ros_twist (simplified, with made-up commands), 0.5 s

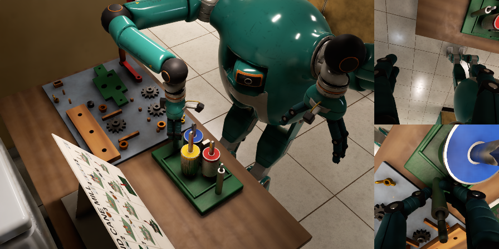R 409 -36 91, 1 4 -100, 79 61 4, 12, tips 0 -16 145, 12 12 147, -12 15 147. L 324 333 305, 0 0 -100, 0 -100 0, 126, tips 0 75 145, 12 -74 147, -12 -74 147. Base. Camera 926 521 928, -49 -48 -73, -72 70 2

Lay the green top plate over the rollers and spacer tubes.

right_twist: {linear: {x: -0.001, y: -0.003, z: 0.164}, angular: {x: -0.01, y: 0.01, z: -0.02}}
right_gripper: {position: 0.074}
right_thumb: {thumb_x: 0.000, thumb_y: -0.068, thumb_z: 0.001}
right_index: {index_x: 0.000, index_y: 0.069, index_z: 0.000}
right_middle: {middle_x: 0.000, middle_y: 0.063, middle_z: 0.001}
left_twist: {linear: {x: 0.000, y: 0.000, z: 0.000}, angular: {x: 0.00, y: 0.00, z: 0.00}}
left_gripper: {position: 0.126}
left_thumb: {thumb_x: 0.000, thumb_y: 0.000, thumb_z: 0.000}
left_index: {index_x: 0.000, index_y: 0.000, index_z: 0.000}
left_middle: {middle_x: 0.000, middle_y: 0.000, middle_z: 0.000}
cmd_vel: {linear: {x: 0.000, y: 0.000}, angular: {z: 0.000}}
